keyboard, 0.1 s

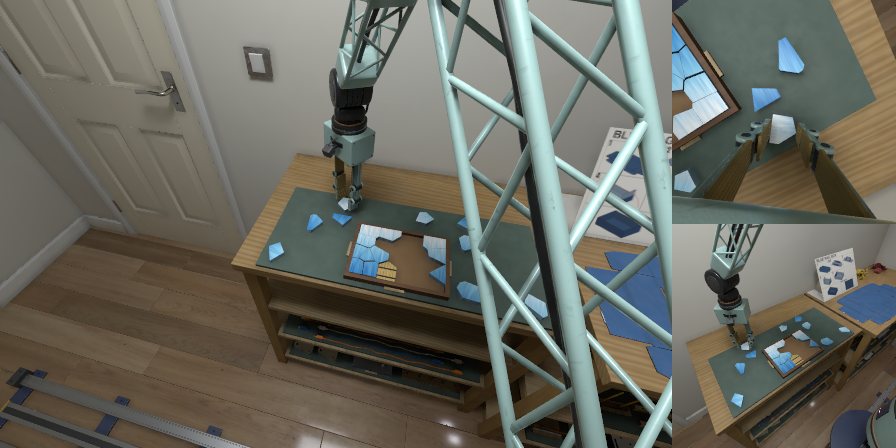R 34 630 700, 0 100 0, -60 0 80, 49. Camera 674, 0 73 68, 100 0 0

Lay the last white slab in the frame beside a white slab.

> r11 w1 x6
